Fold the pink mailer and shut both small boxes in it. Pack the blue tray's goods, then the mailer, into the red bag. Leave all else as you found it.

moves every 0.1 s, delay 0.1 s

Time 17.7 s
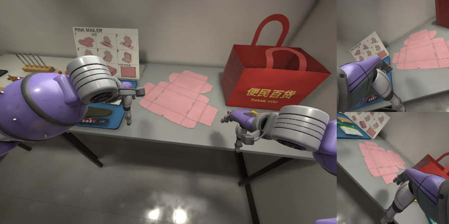C551 R555601308500600500492500600096t515488623i521606624m504606625r487607622e621553242 L467587326500600500508500400095t515512623i521394624m504394625r488393622e402560272 E495550

hold
B505502494
B517505480
B531509462
B542512449
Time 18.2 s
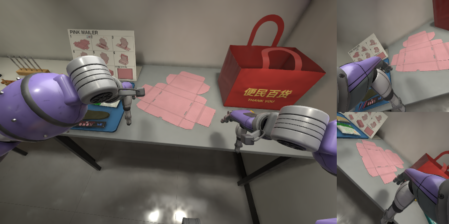C550 R555601308500600501492499600096t515488623i521606624m504606625r487607622e621553243 L467586326500600501508501400095t515512623i521394624m504394625r488393622e402561270 E495550

B545513446
B541512450
B529509464
B514504482
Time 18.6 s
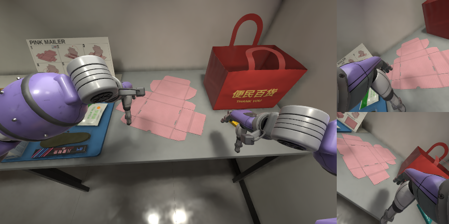C551 R556601308500600500492500600096t515488623i521606624m504606625r487607622e622552241 L467587326500600500508500400095t515512623i521394624m504394625r488393622e403560268 E495550

hold
hold
hold
hold
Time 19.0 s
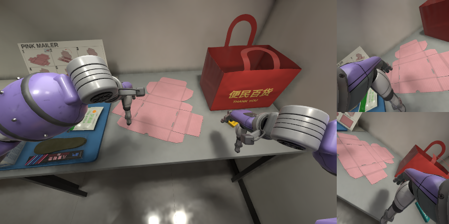C551 R555601308500600500492500600096t515488623i521606624m504606625r487607622e621553242 L467586326500600500508500400095t515512623i521394624m504394625r488393622e402561273 E495550

hold
hold
hold
R500502500 L500502500e502507499
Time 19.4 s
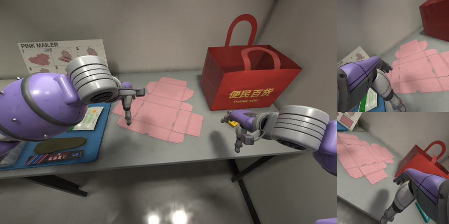C551 R555601308500600500492500600096t515488623i521606624m504606625r487607622e621553242 L467587326500600500508500400095t515512623i521394624m504394625r488393622e402561272 E495550

R500510500e497520497 L500510500e509528497
R500520499498500500500e492543492 L500519500499500500500e516548497
R501529497497500500500e493543494 L500522499e519555497
R501529497497500499500e497529498 L500519500e520550498
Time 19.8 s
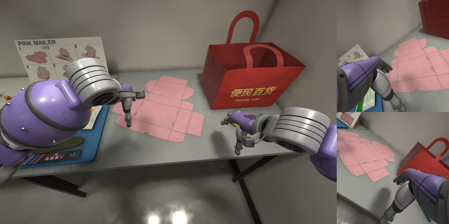C551 R555603306500600498492502600096t515488623i521606624m504606625r487607622e620557238 L467588324500600499508499400095t515512623i521394624m504394625r488393622e406567269 E495550

R500522497498500499500e499519501 L500514500e520542497
R500510499499500500500e500508500 L500504501501500501500e519528497
Le512514498
hold
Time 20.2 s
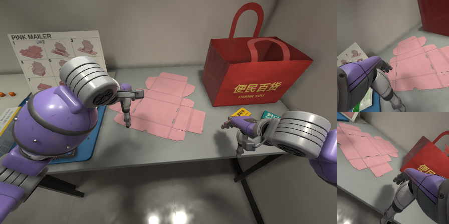C551 R556604303500600495492505600096t515488623i521606624m504606625r487607622e619560236 L467586323500600500507500400095t515512623i521394624m504394625r488393622e415579266 E495550

hold
E504499
R500500500 E514497
E522495
E520495
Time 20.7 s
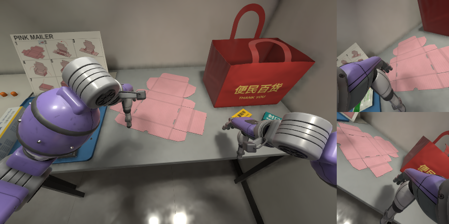C550 R557605302500600495494505600096t515488623i521606624m504606625r487607622e619560234 L469586323500600500506500400095t515512623i521394624m504394625r488393622e416580267 E496550

hold
hold
hold
hold
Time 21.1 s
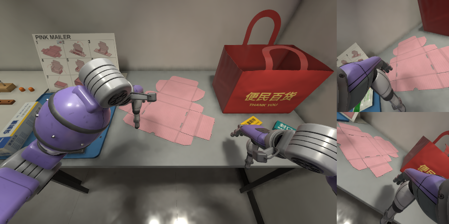C549 R562605298500600495501505600096t515488623i521606624m504606625r487607622e619560226 L475586325500600500499500400095t515512623i521394624m504394625r488393622e419580273 E500549

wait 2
R493499516500505500500 L492505520499504500500
R486498533499509500500 L485511540498508500500
R482497540498510500500 L482513548498510500500
R482496538498510500500 L482512547498510500500
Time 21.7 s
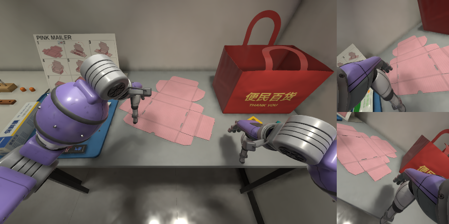C549 R559604305499600495508505600096t515488623i521606624m504606625r487607622e613570234 L472589334499600498493498400095t515512623i521394624m504394625r488393622e417578274 E500549

R482496538499510500500 L482512546498509500500
R483496538499510500500 L482512546499509500500
R483497538499510500500 L482512547499510500500
R483497537499510500500 L483512547499510500500
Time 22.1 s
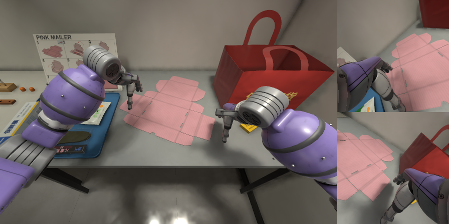C549 R552603322498600492523508597096t515488623i521606624m504606625r487607622e598580253 L465594354498600494479494403095t515512623i521394624m504394625r488393622e418573278 E500549

R484500535500510500500 L483512547499510500500
R486505531500508500500 L484514545498510500500
R490513524500506501500 L487520536499508501500
R493521517500505501500 L491528526500505501500
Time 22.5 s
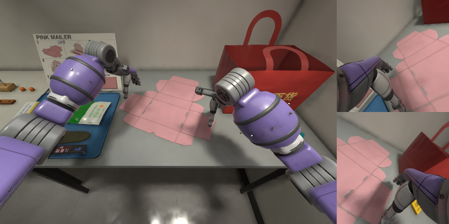C549 R545603337497599490537510592096t515488623i521606624m504606625r487607622e584582267 L458600374497599490464490407095t515512623i521394624m504394625r488393622e426564288 E500549

R496529508e495506498 L495537514
R499531502 L499538505
R501520500 L500526500
R500506500 L500508500
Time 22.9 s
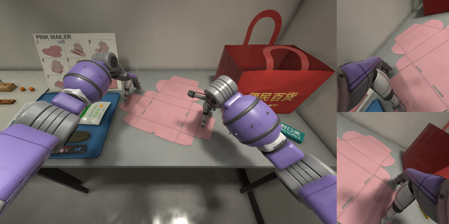C549 R543614342496599490541511591096t515488623i521606624m504606625r487607622e581584267 L455614381496599490460489409095t515512623i521394624m504394625r488393622e434562292 E500549

hold
hold
R500508500 L500507501
R500514500 L501514501500501500500
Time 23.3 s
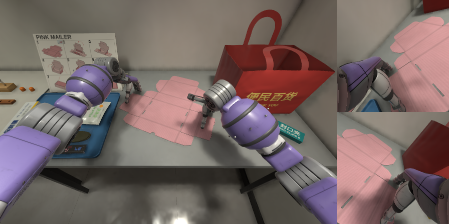C549 R543616342495599490541511591096t515488623i521606624m504606625r487607622e581584266 L455616381496599490460490409095t515512623i521394624m504394625r488393622e434563291 E500549

R500510500 L501510501
hold
L500500500
hold
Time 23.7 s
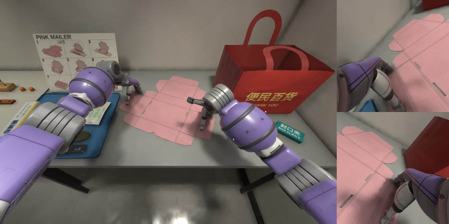C549 R543620342495599490541511591096t515488623i521606624m504606625r487607622e580585265 L455620381496599490459490409095t515512623i521394624m504394625r488393622e436563292 E500549

R500501500
R500502500 L500502500
R500504500 L500504500
R500505500 L500505500
R500505500 L500505500
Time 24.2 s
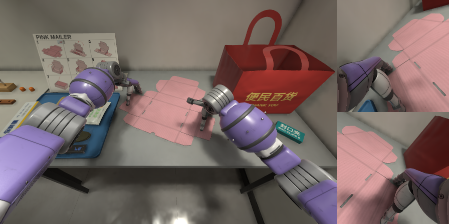C549 R543620342495599490541511591096t515488623i521606624m504606625r487607622e580586265 L455621381496599490459490409095t515512623i521394624m504394625r488393622e436563292 E500549

R500504500 L500505500
R500500500 L500500500
hold
hold
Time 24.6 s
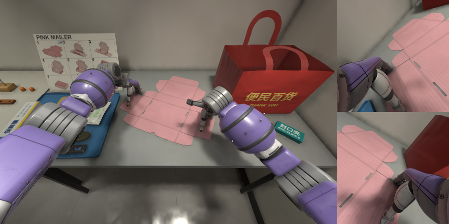C549 R543621342496599491541510591096t515488623i521606624m504607625r487607622e580586265 L455621382496600491459490409095t515512623i521394624m504394625r488393622e436563292 E500549

L500500499
hold
hold
R499501498 L499501498
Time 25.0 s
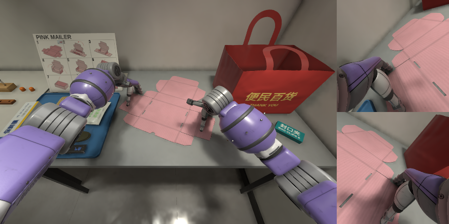C549 R543621342495599491541511591096t515488623i521606624m504606625r487607622e580586265 L455621381496599491459490409095t515512623i521394624m504394625r488393622e436563292 E500549

R499501497 L498502496
R499502496 L498502495
R498502496 L498502496
L498502497
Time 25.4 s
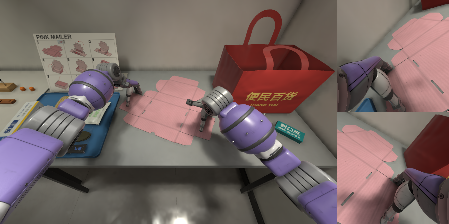C549 R542621341495599491541510591096t515488623i521606624m504608625r487607622e580586264 L455621380496600491459490409095t515512623i521394624m504392625r488393622e434565291 E500549

R499502498m500497501 Lm500503501
R500502499499500500500
Lm500504501
Rm500496501 B499500500
Lm500504501 B492499501
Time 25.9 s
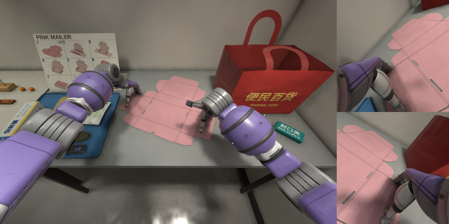C549 R542621340496600491541510591096t515488623i521606624m504608625r487607622e580586264 L454621380496600491459491409095t515512623i521394624m504392625r488393622e433566290 E500549

Rm500495501 Lm500505501 B481497501
R500502497499500500500m499494501 B475496502
B482497501
Rm499496501 Lm501504501
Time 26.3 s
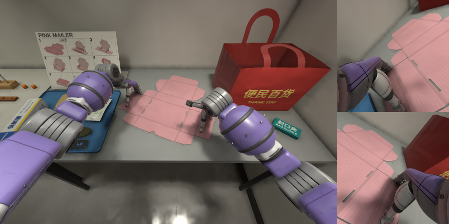C549 R542621340496600491541510591096t515488623i521606624m504607625r487607622e580587264 L454621380496600491459491409095t515512623i521394624m504394625r488393622e433566290 E500549

Lm500501500
Rm500500501 L500503503
Rm501504500 Lm499495500
Rm502505500 Lm499494500
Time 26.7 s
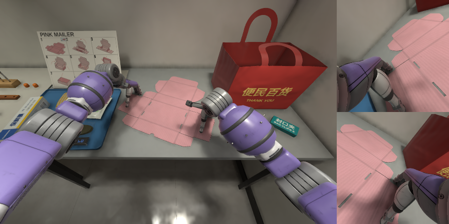C549 R542621340496600491541510591096t515488623i521606624m503600626r487607622e580586264 L454621379496600491459490409095t515512623i521394624m505400626r488393622e433566290 E500549

Rm502506500 Lm499494500
Rm502506500 Lm499494499
Rm501506499 Lm499494499
Rm501506499 Lm500494499
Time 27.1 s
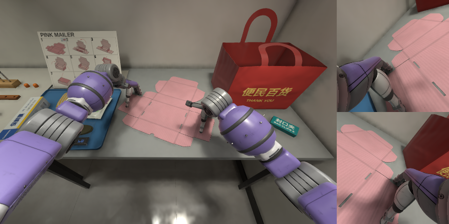C549 R542621340496600491541510591096t515488623i521606624m504603626r487607622e580587264 L454621380496600491459491409095t515512623i521394624m504396626r488393622e433566290 E500549

Rm501505499
R501501499500500500500m501505499 L501501499m500496500
R501502496m500504500 L502502496
R502502493499499501500 L501503491499499500500
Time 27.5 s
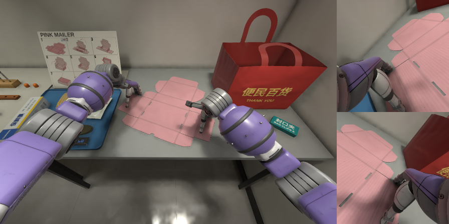C549 R542621340496600491541509591096t515488623i521606624m505608625r487607622e581587264 L454621379496600491459490409095t515512623i521394624m504392625r488393622e433566290 E500549

R502502491499497501500m499499500 L500503484499498500500m501500500
R503502491499496500500m499497501 L500503478499497500500m501504501
R503502491499496500500m499495501 L500502477499496501500m501505501
R502502491499496501500m499494501 L499502477498496501500m500506501
